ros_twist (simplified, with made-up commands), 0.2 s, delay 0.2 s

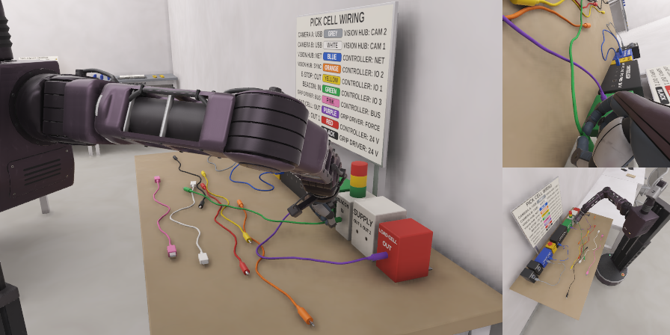R 435 -441 34, 34 -34 -88, 70 71 0, 0, tips 16 30 90, 17 46 91, 6 37 54, -8 33 49, -18 33 44. Base. Camera -351 -685 417, 84 46 -30, 48 -88 -2

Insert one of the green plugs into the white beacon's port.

twist: {linear: {x: 0.002, y: 0.000, z: 0.003}, angular: {x: 0.00, y: 0.00, z: 0.00}}
gripper: {position: 0.000}
thumb: {thumb_x: 0.002, thumb_y: 0.009, thumb_z: -0.004}
index: {index_x: -0.002, index_y: -0.007, index_z: -0.002}
middle: {middle_x: 0.000, middle_y: 0.000, middle_z: 0.000}
ring: {ring_x: 0.000, ring_y: 0.006, ring_z: -0.005}
little: {little_x: 0.000, little_y: 0.000, little_z: 0.000}
cmd_vel: {linear: {x: 0.000, y: 0.000}, angular: {z: 0.00}}
